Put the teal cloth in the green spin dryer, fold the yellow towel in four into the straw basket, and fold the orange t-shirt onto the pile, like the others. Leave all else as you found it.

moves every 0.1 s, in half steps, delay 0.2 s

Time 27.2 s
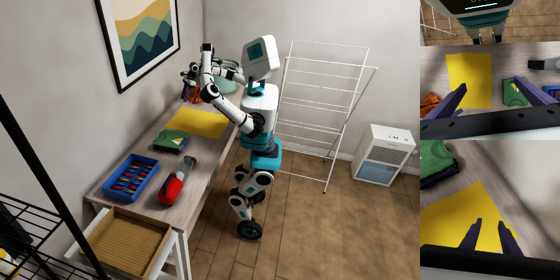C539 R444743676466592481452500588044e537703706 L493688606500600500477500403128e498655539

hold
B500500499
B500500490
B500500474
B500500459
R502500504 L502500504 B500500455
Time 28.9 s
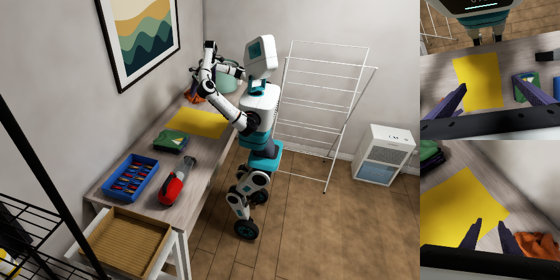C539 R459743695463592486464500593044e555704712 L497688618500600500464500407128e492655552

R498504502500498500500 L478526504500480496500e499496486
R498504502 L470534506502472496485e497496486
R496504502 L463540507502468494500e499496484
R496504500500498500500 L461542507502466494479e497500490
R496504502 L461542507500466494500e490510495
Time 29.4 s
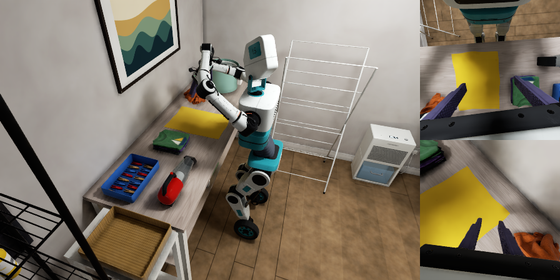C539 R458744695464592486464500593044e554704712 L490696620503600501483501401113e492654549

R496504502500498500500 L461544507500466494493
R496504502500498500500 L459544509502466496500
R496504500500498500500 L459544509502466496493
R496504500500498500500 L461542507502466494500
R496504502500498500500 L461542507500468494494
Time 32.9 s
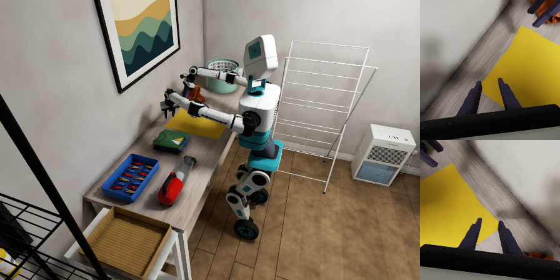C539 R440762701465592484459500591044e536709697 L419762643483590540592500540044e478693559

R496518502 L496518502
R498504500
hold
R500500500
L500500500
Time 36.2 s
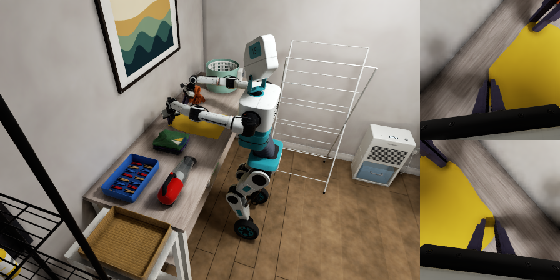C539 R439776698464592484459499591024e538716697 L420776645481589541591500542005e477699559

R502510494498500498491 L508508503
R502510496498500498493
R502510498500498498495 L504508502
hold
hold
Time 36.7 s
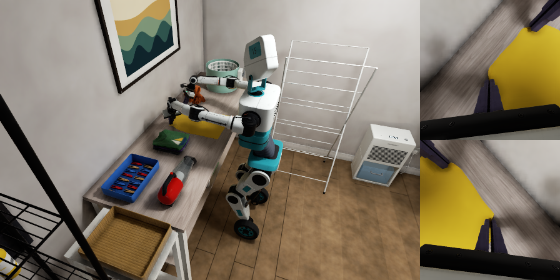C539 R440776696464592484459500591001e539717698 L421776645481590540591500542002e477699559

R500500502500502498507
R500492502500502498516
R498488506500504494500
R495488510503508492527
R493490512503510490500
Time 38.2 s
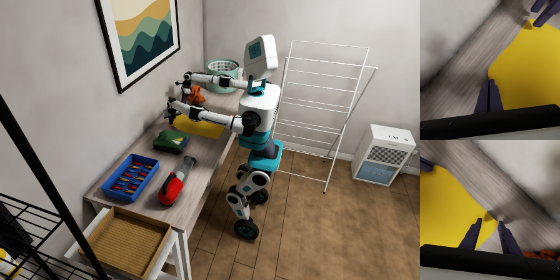C539 R439772701477597492472501596044e524706680 L421776645481590540591500542002e477699559

hold
hold
R498502502
hold
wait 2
R500502500500498500505
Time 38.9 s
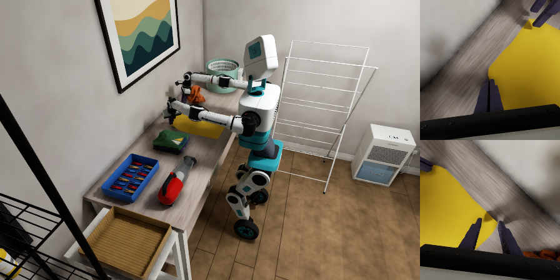C539 R439772701477597493472501596044e524706679 L421776645481590540591500542002e477699559

R500502500500496502500
R500502500500496502500
R502502500500496502504
R500500498500494502500
R500500500500494502504
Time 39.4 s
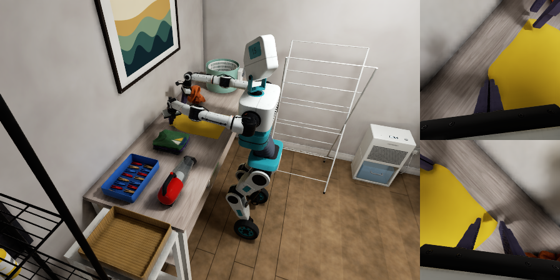C539 R439772701476597492469500595053e526708683 L421776645481590540591500542002e477699559

R500500498498494502500
R500500498498494502503
R500502498500494502500
R500502498500494502500
R500506500
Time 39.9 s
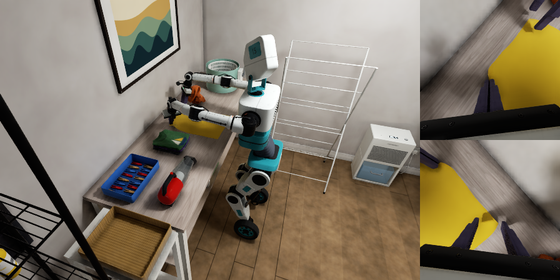C539 R439772701475596490463500593060e528709686 L421776645481590540591500542002e477699559

R500508500500496500500
R500514500
R500516500500500500505
R500516500
R498512502
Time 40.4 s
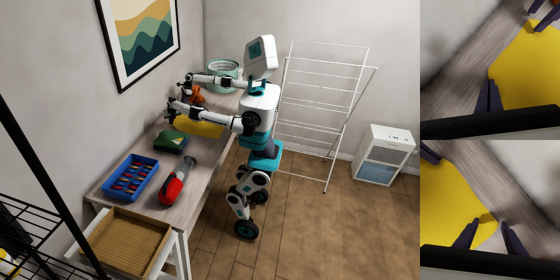C539 R439775700475596490461500592060e528710686 L421776645481590540591500542002e477699559

R498508502
R498504500500500500497
R500502500
hold
hold
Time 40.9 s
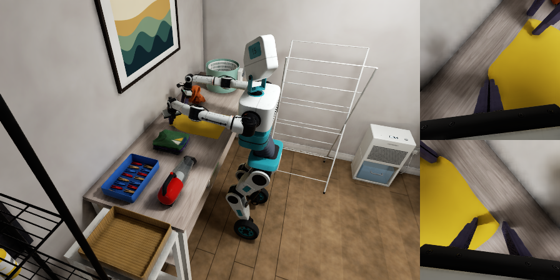C539 R439776701475596490461500592065e528711685 L421776645481590540591500542002e477699559

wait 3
R500502500
R500504500
R500506500
R500510500
hold
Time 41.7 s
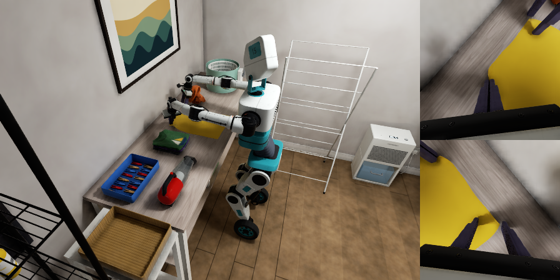C539 R439776701474596489461500592062e528711686 L421776645481590540591500542002e477699559

hold
R500510500500500500494
R500510498
R500510496500500500488
R502510494
R502510494500500498482
R502510498
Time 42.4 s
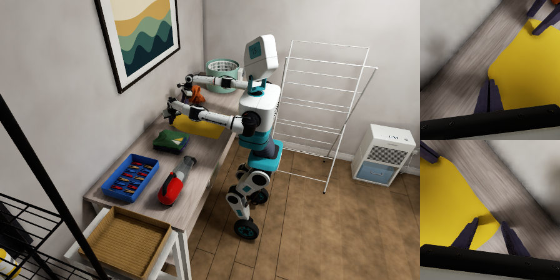C539 R439776699474596489461500592050e529712687 L421776645481590540591500542002e477699559

R502510498502500500492
R502510496
R502510498500500500494
R502510496
R502512498500500498493
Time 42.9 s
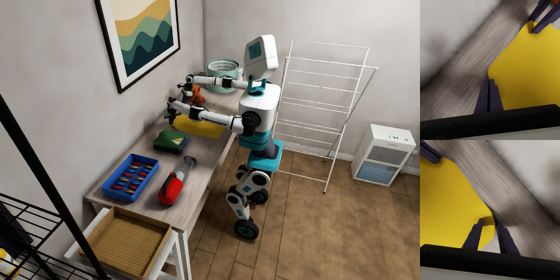C539 R440776698474596489461500592030e530713689 L421776645481590540591500542002e477699559

R502512496
R502512496502500498494
R504512496
R504512496500500500493
hold
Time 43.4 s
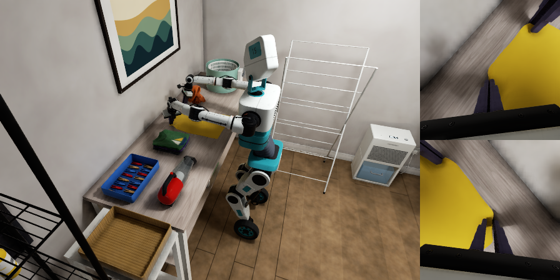C539 R440776697474596490461499592017e531713690 L421776645481590540591500542002e477699559

R502512498500500498496
R504512496
R504512496500500498495
R504512496
hold
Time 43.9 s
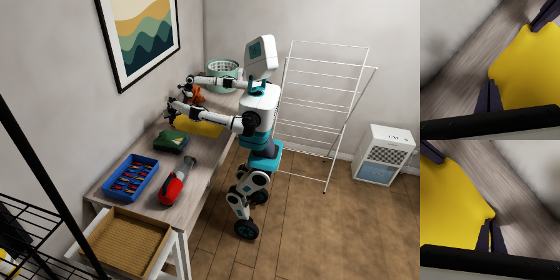C539 R441776696474596489461499592002e532714691 L421776645481590540591500542002e477699560

R502512498
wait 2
R504504496500498498500 L504502498498504500500
R508496497500494498500 L508494499496506498500
R512480495500488496500 L512478497494512498500
R517462493500484496500 L516460497494516498500
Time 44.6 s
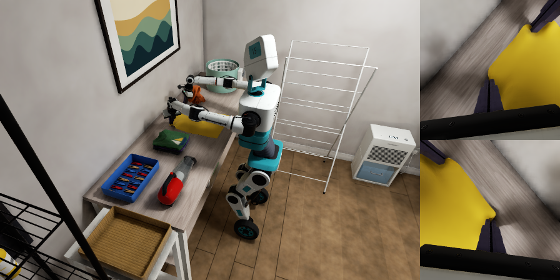C539 R441776695475596490460499592002e533714692 L422776645482590540591500541002e477699559

R521452491502482496500 L521452493494518498500
R523452492502480496500 L524452494492520497500
R525452490500478494500 L526452494490522497500
R527452488502478494500 L531452492490522497500
R531454488502478496500 L533454490492522497500
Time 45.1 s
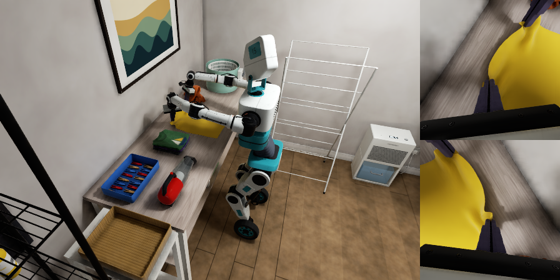C539 R446766693480597487445500584002e534709695 L427765644490593536597500526002e478692559

R533456486502478496500 L535456488492522497500
R535458486502478494500 L537460489492520497500
R537460487502478494500 L537460489492520499500
R539464485502478496500 L541464487492522499500
R541466485502480496500e519486521 L543468485490522499500
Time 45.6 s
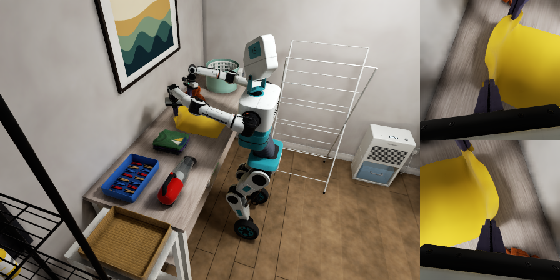C539 R455753690487598486429500571002e538704699 L436753641498595530600500506002e479685557

R541470485504480496500e519486517 L543470485490522499500
R543472485504478496500e521490517 L545472485492522499500
R545478483502478496500e521496517 L547476485492520499500
R545480483502478496500e517494515 L547480483492520499500
R547484483502478496500e523494518 L549486483492522501500
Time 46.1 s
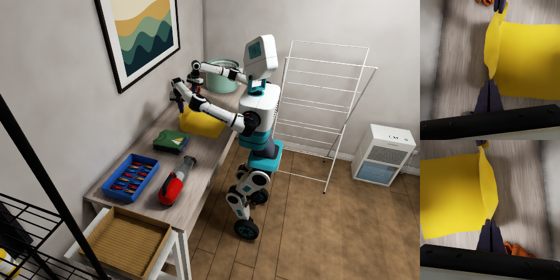C539 R466745686491599488417499556002e544702704 L448744637503597523599500485002e480678554

R547488483504478496500e523488518 L549488483492522501500
R547492483504478496500e527486518 L549492483492522501500
R547494483502478496500e529482518 L549496481492520501500e507482492
R547498483502478498500e529482518 L549502481492520501500e507480492
R549504481504480498500e525490516 L549502483492522501500
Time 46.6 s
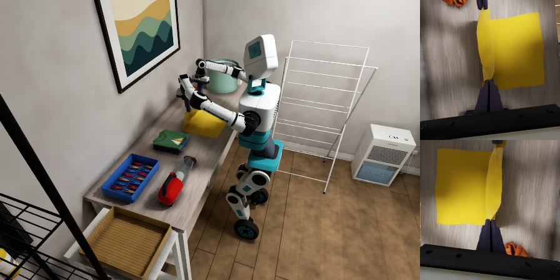C539 R479741681496599491407500537002e550699709 L461741632505599515594501466002e481672551

R549510481504480498500e527498516 L551508484492522501500
R547510485502478498500e523504514 L549510483494522504500
R547514485502478498500 L547516483494522504500
R547520483502478498500 L547520483494522502500
R545524483502476498500 L547524483496522500500
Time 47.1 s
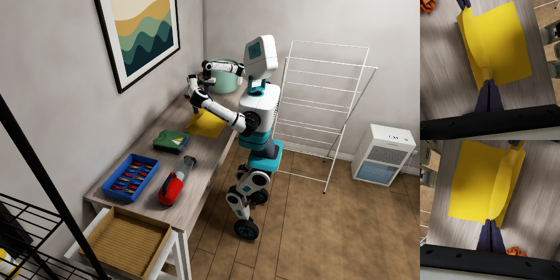C539 R492743676498600493402500518002e558698714 L475743628504600507585501448002e483668548

R543526485500476498500 L545526483498522500500
R543530485500478498500 L543530483498522500500
R541534487500478498500 L543534485498522500500
R539536489500478500500 L541538487500522500500
R537540489500478500500 L537540485500522500500
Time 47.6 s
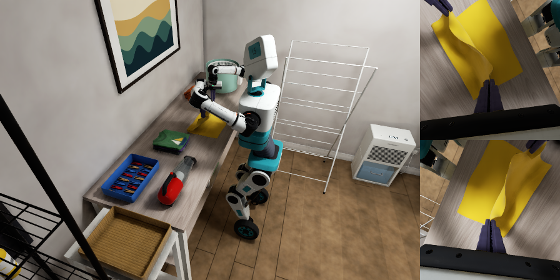C539 R506751672501600495400500495002e565702717 L488751623504600503571500430002e482669547

R535542488500478500500 L535542486500522500500
R533544490500476500500 L531544488500522500500
R531546492500476498500 L529546488500522500500
R527546492500478498500 L527546490500522498500e495514508
R523546492500480500500 L523546490500522498500e495514508
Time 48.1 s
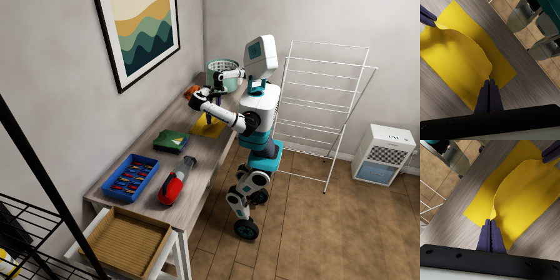C539 R515763669502600496404500473002e571707719 L497763619504600503555500416002e480674547

R518542495500482500500 L521542491500520500500e495518510
R514530497500486500500 L514530495500514500500
R508518497500490500500 L508518497500508500500
R504510498 L504508498500504500500
hold
